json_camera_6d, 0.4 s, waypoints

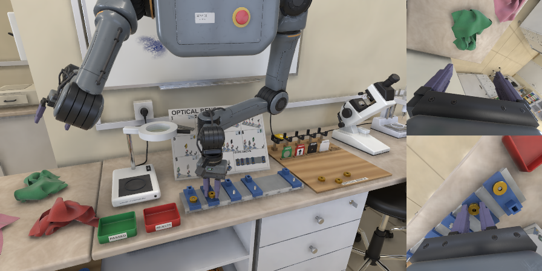R 31 198 846, 2 92 39, -97 -8 24, 26. L -577 -49 936, -55 80 25, -66 -23 -72, 94. Base. Camera 562, -2 -92 -39
{"right": {"position": [0.031, 0.198, 0.846], "rotation": [-0.252, 0.377, -0.891, -0.968, -0.083, 0.238], "gripper": 0.026}, "left": {"position": [-0.577, -0.049, 0.936], "rotation": [0.519, 0.556, -0.650, -0.656, -0.229, -0.719], "gripper": 0.094}, "base": [0.000, 0.000, 0.000]}

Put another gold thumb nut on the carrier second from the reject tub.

{"right": {"position": [0.031, 0.200, 0.847], "rotation": [-0.677, 0.294, -0.675, -0.736, -0.251, 0.629], "gripper": 0.000}, "left": {"position": [-0.577, -0.049, 0.936], "rotation": [0.519, 0.555, -0.650, -0.656, -0.229, -0.719], "gripper": 0.094}, "base": [0.000, 0.000, 0.000]}
